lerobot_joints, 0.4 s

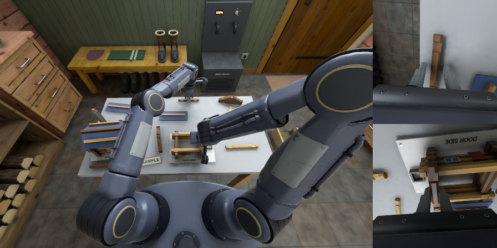R joints -26 27 7 135 -74 32 -82, 354 -80 84, 35 0 -94, 1 100 0, 16. L joints -16 84 18 27 -41 73 -60, 677 -30 25, 12 0 -99, -99 1 -12, 35. Torso joints 425. Base. Camera 44 -2 693, 55 -1 -83, -2 -100 0
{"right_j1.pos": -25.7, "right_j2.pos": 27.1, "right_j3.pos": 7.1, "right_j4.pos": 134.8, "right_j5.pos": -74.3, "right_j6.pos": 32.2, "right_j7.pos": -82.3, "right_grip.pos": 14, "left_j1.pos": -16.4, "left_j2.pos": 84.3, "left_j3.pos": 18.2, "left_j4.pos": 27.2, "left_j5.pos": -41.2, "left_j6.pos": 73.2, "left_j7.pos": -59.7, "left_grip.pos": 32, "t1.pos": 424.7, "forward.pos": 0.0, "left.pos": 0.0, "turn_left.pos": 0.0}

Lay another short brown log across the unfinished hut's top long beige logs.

{"right_j1.pos": -25.8, "right_j2.pos": 27.7, "right_j3.pos": 6.6, "right_j4.pos": 135.0, "right_j5.pos": -75.7, "right_j6.pos": 31.6, "right_j7.pos": -80.9, "right_grip.pos": 32, "left_j1.pos": -16.2, "left_j2.pos": 85.2, "left_j3.pos": 18.0, "left_j4.pos": 26.8, "left_j5.pos": -41.2, "left_j6.pos": 72.7, "left_j7.pos": -59.8, "left_grip.pos": 0, "t1.pos": 424.7, "forward.pos": -0.1, "left.pos": -0.3, "turn_left.pos": 0.0}
